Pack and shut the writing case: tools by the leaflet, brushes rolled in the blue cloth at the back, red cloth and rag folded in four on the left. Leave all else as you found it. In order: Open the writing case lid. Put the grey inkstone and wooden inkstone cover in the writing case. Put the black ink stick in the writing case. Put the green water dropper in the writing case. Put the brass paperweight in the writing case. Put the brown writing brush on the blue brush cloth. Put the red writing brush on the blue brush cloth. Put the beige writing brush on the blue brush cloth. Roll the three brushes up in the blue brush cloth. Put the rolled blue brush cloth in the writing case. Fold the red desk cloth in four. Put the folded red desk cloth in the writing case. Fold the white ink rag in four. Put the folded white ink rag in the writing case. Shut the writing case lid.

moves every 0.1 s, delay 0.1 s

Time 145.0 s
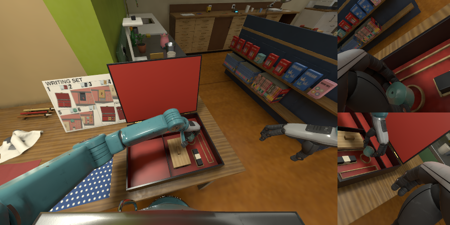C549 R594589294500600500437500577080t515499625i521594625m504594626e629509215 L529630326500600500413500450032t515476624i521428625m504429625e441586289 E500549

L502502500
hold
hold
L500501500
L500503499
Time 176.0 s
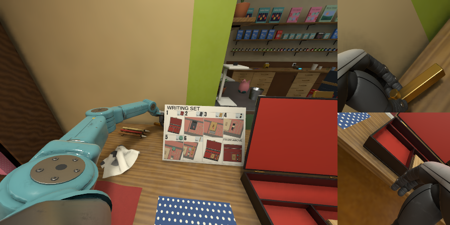C529 R601595191500600500516500599080t515499625i521594625m504594626e561518114 L490614421513599494458500409012t515468624i520440625m504440626e434555342 E549529

L471486495500504500500
L470484493500505500500t501479492
L471483490500505500500
L472482487499505500500
L475482484499507500500
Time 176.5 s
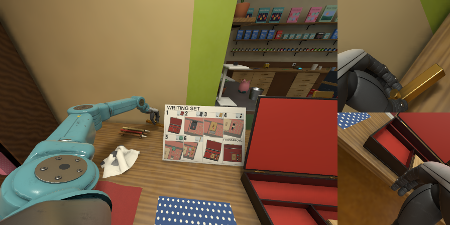C529 R601595191500600500516500599080t515499625i521594625m504594626e561518114 L475608419512599494451500413012t515468624i520440625m504440626e423549338 E549529

L477482480500509500500
L481483476500510500500
L483485473500509500500
L486486471499509500500
L488487470499509500500t501480493i500512496
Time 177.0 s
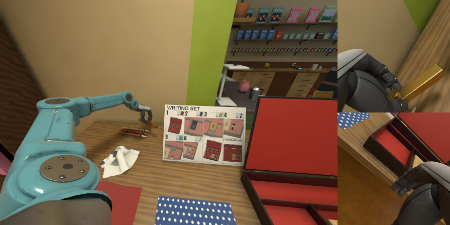C529 R601595191500600500516500599080t515499625i521594625m504594626e561518114 L464599407511599492438501421012t515468624i520440625m504440626e410540330 E549529

L490488469500509500500
L492489468500508500500
L494489467499509500500
L496490466499510500500
L498491466499510500500t500481493
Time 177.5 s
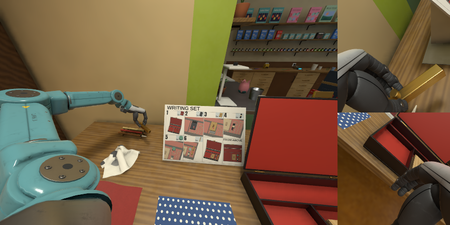C529 R601595191500600500516500599080t515499625i521594625m504594626e562518114 L459594391509599490427500432012t515468624i521440625m504440626e401530320 E549529

L500492467500510500500i499511495
L501493466500511500500m501508496e488497481
L501492466500511500500i500511496e489498482
L502493466499510500500t501479493i500512496m501509496e491496483
L504494467499509500500t501478492e493494484
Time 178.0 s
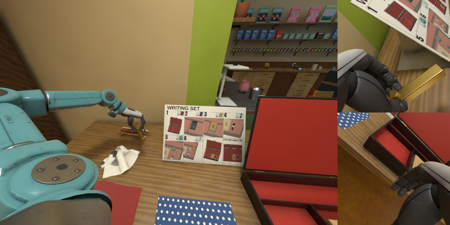C529 R601595191500600500516500599080t515499625i521594625m504594626e561518114 L458590373507599489415500447013t514468624i521441625m504440626e394526310 E549529

L506496469499509500500i499513495m500510496
L506496472500508500500
L505497478500507500500i499512495
L504498484499505500500
L503499491t502479493
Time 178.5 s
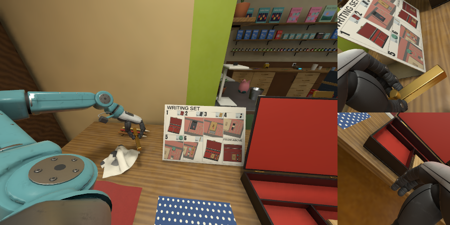C529 R601595191500600500516500599080t515499625i521594625m504594626e561518114 L461588357505599488408500461012t514468624i521441625m504440626e391524302 E549529

hold
hold
hold
B501497501
L500498500t501480493i500511496m501509496 B506490505
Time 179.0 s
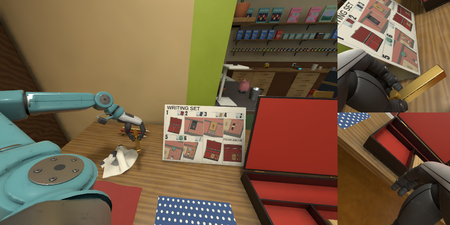C529 R601595191500600500516500599080t515499625i521594625m504594626e561518114 L461588355505599487407500463012t514468624i521441625m504440626e391524302 E549529

B512479510
B519467515
B524458520
Lt502480493i499510496 B528452523
B531448525
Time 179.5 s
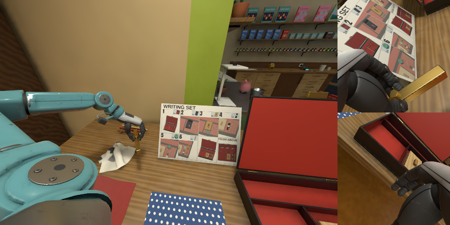C529 R601595191500600500516500599080t515499625i521594625m504594626e561518114 L462588355505599487407500463013t514468624i522441625m504440626e391524302 E549529

B532446525
B531447525
B529450524
B526456522
B521464518
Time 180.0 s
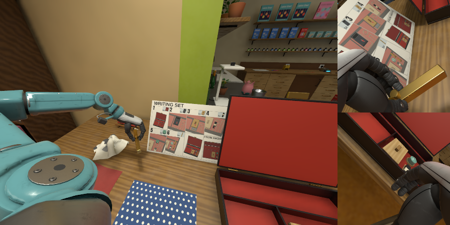C529 R600595191500600500516500599080t515499625i521594625m504594626e561518114 L461588355505599487407500463013t515468624i522441625m504440626e391524302 E549529

B516473513
B510483508
B504493503
B502494503
B506485508
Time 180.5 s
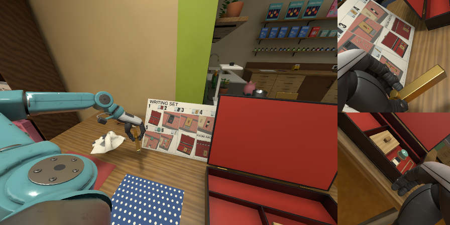C529 R600596191500600500516500599080t515499625i521594625m504594626e561518114 L461588355505599487407500463013t515468624i522441625m504440626e390524302 E549529

B512474514
B517463518
B520455522
B523449526
B526445529
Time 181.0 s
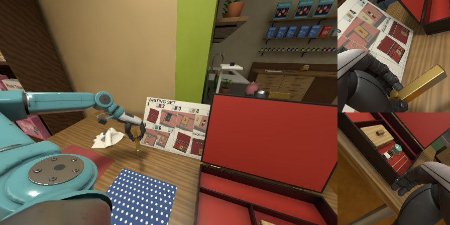C529 R601595191500600500516500599080t515499625i521594625m504594626e562518113 L462588355505599487407500463013t515468624i522441625m504440626e391524302 E549529

B528442530
B528441530
B527442530
B525445528
B523450526
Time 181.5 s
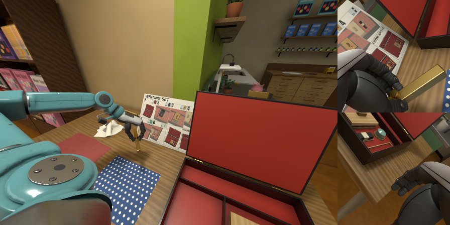C529 R600595191500600500516500599080t515499625i521594625m504594626e561518114 L461588355505599487407500463013t515468624i522441625m504440626e391524302 E549529

B520457522
B516466518
Lt503480492 B511475513
B507484508
hold
